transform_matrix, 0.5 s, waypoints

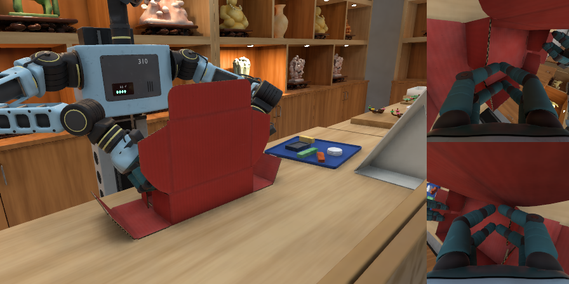R 526 -110 86, 44 58 -69, 32 -82 -48, 3, tips 19 -11 130, 19 8 128, -19 3 124, -19 -11 130. L 478 104 74, 2 -69 -73, 0 -73 69, 0, tips 19 8 131, 19 -3 128, -19 2 126, -19 12 132. Base. Camera 1047 -365 342, -77 57 -28, 60 80 -4
right matrix: 0.839 0.321 0.439 0.526 0.010 -0.816 0.577 -0.110 0.544 -0.480 -0.688 0.086; gripper: 0.003; thumb: 0.019 -0.011 0.130; index: 0.019 0.008 0.128; middle: -0.019 0.003 0.124; ring: -0.019 -0.011 0.130
left matrix: 1.000 0.003 0.016 0.478 0.013 -0.725 -0.688 0.104 0.010 0.689 -0.725 0.074; gripper: 0.000; thumb: 0.019 0.008 0.131; index: 0.019 -0.003 0.128; middle: -0.019 0.002 0.126; ring: -0.019 0.012 0.132
base: 0.000 0.000 0.000

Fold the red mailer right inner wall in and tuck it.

right matrix: 0.841 0.320 0.437 0.529 0.009 -0.815 0.579 -0.110 0.542 -0.483 -0.688 0.083; gripper: 0.000; thumb: 0.019 0.004 0.123; index: 0.019 -0.012 0.117; middle: -0.019 -0.007 0.118; ring: -0.019 0.008 0.119
left matrix: 1.000 0.005 0.010 0.480 0.011 -0.719 -0.695 0.103 0.003 0.695 -0.719 0.065; thumb: 0.019 0.004 0.130; index: 0.019 -0.007 0.129; middle: -0.019 -0.006 0.129; ring: -0.019 0.006 0.130
